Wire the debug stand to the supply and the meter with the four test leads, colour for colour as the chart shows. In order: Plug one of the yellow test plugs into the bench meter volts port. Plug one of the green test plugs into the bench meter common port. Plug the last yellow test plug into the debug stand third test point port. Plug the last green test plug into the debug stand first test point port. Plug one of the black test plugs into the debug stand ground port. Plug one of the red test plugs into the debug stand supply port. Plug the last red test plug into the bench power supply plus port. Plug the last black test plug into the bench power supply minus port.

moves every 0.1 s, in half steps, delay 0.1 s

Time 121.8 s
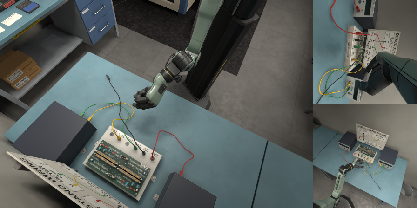C564 R480664340417554511486499401010t520536648i521577650m508553589r486548580e559684422

R435522566502538502500
R435528566502538502500
R435530566500538500500
R437534563500538500500
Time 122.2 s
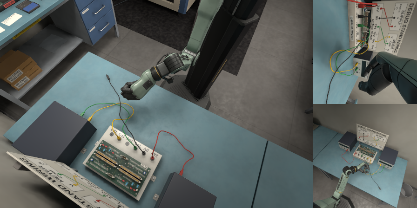C564 R468668353422554532462499407010t520536648i521577650m508553589r486548580e558684423

R435538564500538500500
R437540561502538500500
R437540561502538500500
R439544561500536500500
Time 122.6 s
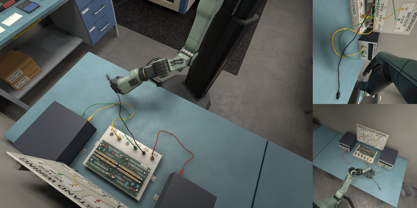C564 R452678370437554555434500424010t520536648i521577650m508553589r486548580e553683422

R439548561500536500500
R444550555500536500500
R452548548500534502500
R465544537502528502500
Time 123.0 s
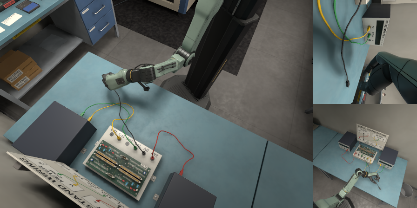C564 R441688383454555570417500445010t520536648i521577650m508553589r486548580e547682420

R476538524502518500500
R487530515500508500500
R495520508
hold
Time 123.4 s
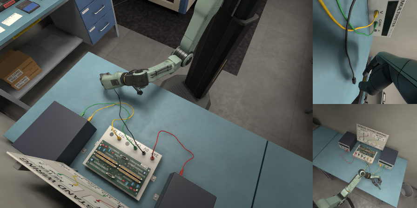C564 R438695387460554574412500452010t520536648i521577650m508553589r486548580e545681420

hold
hold
R497508506
R491514515
